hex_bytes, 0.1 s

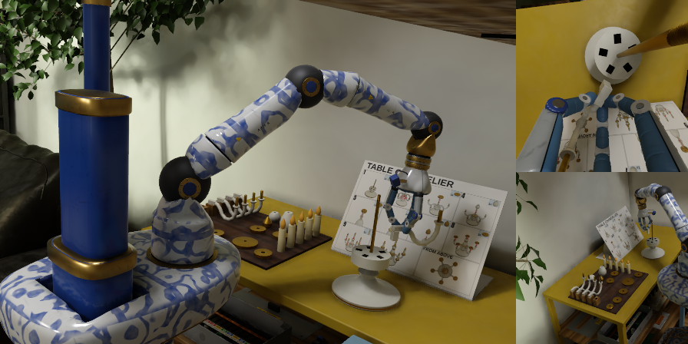R 390 402 1145, -12 99 -10, -24 7 97, 9, tips 0 -18 147, 8 6 144, -8 5 144. Base. Camera 582, 2 25 97, 100 -7 0

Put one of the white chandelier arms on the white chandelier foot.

7F57F8814800800800FFF800800800800800800800800800800800800
